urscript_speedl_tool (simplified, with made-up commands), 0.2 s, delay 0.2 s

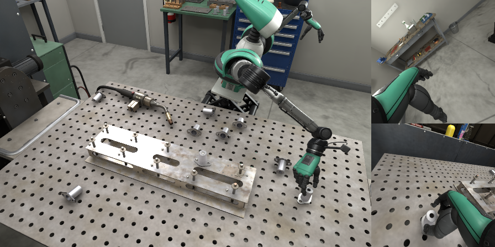R 483 849 615, 21 93 -30, -82 0 -57, 32, tips 15 14 124, 15 79 126, 6 44 74, -10 40 66, -21 39 59. L 830 690 1688, 0 100 0, -92 0 39, 96, tips 15 12 123, 21 -106 124, 4 -106 125, -13 -107 122, -28 -104 102. Base. Camera 916, 0 64 77, 100 0 0

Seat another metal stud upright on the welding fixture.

right: speedl(in_tool([-0.006, -0.001, 0.017, 0.01, 0.03, 0.00]), a=5)
right: rq_move(193)
right: set_thumb([0.000, 0.006, 0.000])
right: set_index([0.000, -0.013, 0.000])
right: set_middle([0.000, 0.000, 0.000])
right: set_ring([0.000, 0.000, 0.000])
right: set_little([0.000, 0.000, 0.000])
left: speedl(in_tool([0.000, 0.000, 0.000, 0.00, 0.00, 0.00]), a=5)
left: rq_move(0)
left: set_thumb([0.000, 0.000, 0.000])
left: set_index([0.000, 0.000, 0.000])
left: set_middle([0.000, 0.000, 0.000])
left: set_ring([0.000, 0.000, 0.000])
left: set_little([0.000, 0.000, 0.000])
set_base([0.000, 0.000, 0.00])
